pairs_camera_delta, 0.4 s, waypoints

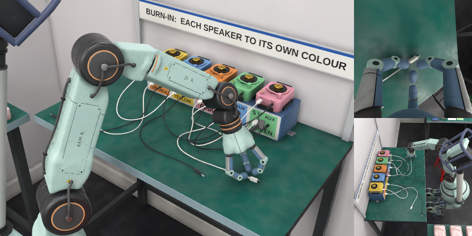R 207 159 1235, 38 87 32, -2 35 -94, 18, tips 0 -18 132, 15 8 133, -15 8 132. Base. Camera 828, 1 -84 -54

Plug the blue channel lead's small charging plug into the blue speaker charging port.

position x=-17 y=-11 z=+12 rotation rx=+0.0 ry=+0.0 rz=+0.1 grip=-1 thumb thumb_x=+0 thumb_y=+1 thumb_z=+0 index index_x=+0 index_y=+0 index_z=+0 middle middle_x=+0 middle_y=+0 middle_z=+0
